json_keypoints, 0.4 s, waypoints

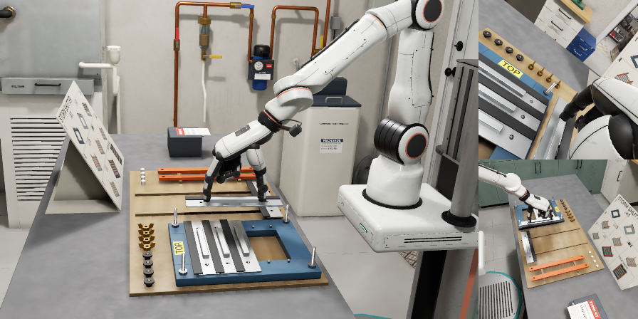R 550 110 92, 0 -2 -100, 100 -5 0, 83, tips 21 -5 177, 22 134 178, 9 64 89, -14 60 80, -31 59 72. Base. Camera 796 1361 645, -19 -92 -34, -98 18 5
{"arm": {"points": [549.4, 112.3, 211.8, 498.2, 112.2, 91.7, 601.0, 107.1, 91.9], "thumb": [21.3, -4.8, 177.1], "index": [21.5, 134.4, 178.3], "middle": [9.1, 64.4, 88.9], "ring": [-14.0, 60.3, 79.5], "little": [-31.0, 59.3, 72.5]}, "base": [0.0, 0.0, 0.000]}

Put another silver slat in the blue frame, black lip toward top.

{"arm": {"points": [537.6, 154.2, 211.5, 497.2, 135.1, 91.8, 577.0, 171.8, 91.3], "thumb": [21.5, 16.0, 179.5], "index": [22.2, 114.1, 180.0], "middle": [9.1, 64.5, 89.0], "ring": [-14.1, 60.6, 78.9], "little": [-30.2, 59.0, 72.5]}, "base": [-0.1, 0.0, 0.000]}
